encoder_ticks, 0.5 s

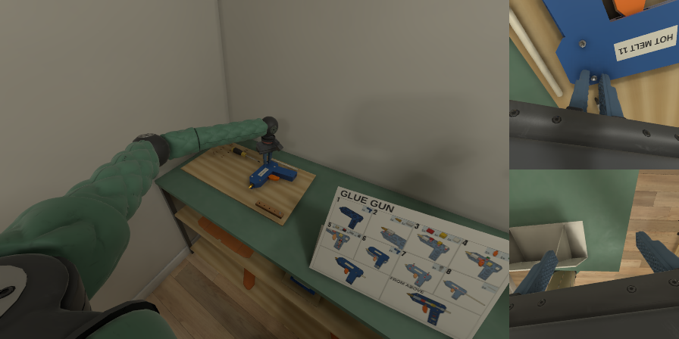R joints 101 81 -89 110 -84 100 -150, 645 -560 1167, 0 0 -100, 0 -100 0, 110. L joints 71 36 -80 78 76 -85 -96, 915 237 856, 0 0 -100, -68 73 0, 15. Torso joints 712. Base. Head 20 40. Camera 143 26 1480, 71 26 -65, 34 -94 -1
3203,2968,1033,3303,1089,3190,341,110,2860,2463,1135,2932,2907,1081,951,15,712,0,0,2048,2274,2504

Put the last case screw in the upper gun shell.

3202,2968,1033,3303,1089,3189,341,110,2829,2457,1188,2931,2877,1054,1621,15,712,0,0,2048,2274,2504
